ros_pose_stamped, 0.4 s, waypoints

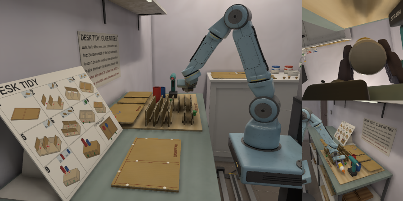R 382 -290 932, 1 -80 -60, 100 -2 3, 37. Base. Camera 381 976 1205, 18 -95 -26, -98 -18 -3
pose: {position: {x: 0.3825, y: -0.2903, z: 0.9316}, orientation: {x: 0.643, y: 0.622, z: -0.308, w: 0.323}}
gripper: {position: 0.0370}
base: {forward: 0.0000, left: 0.0000, turn_left: 0.000}

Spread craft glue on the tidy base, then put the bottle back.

pose: {position: {x: 0.3737, y: -0.3272, z: 0.8913}, orientation: {x: 0.609, y: 0.628, z: -0.338, w: 0.347}}
gripper: {position: 0.0328}
base: {forward: 0.0000, left: 0.0002, turn_left: 0.000}
